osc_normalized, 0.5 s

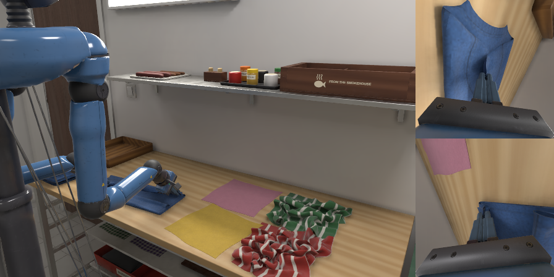R 506 -184 36, 66 2 -75, -75 -2 -66, 4. L 404 160 43, 68 2 -73, 73 2 68, 4. Base. Camera -579 -1052 724, 80 51 -30, 53 -85 -2

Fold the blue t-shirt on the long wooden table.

[0.001, 0.000, -0.002, -0.001, 0.010, 0.000, 0.60, -0.002, -0.001, -0.006, -0.001, 0.009, 0.000, 0.61, 0.000, 0.000, 0.000]
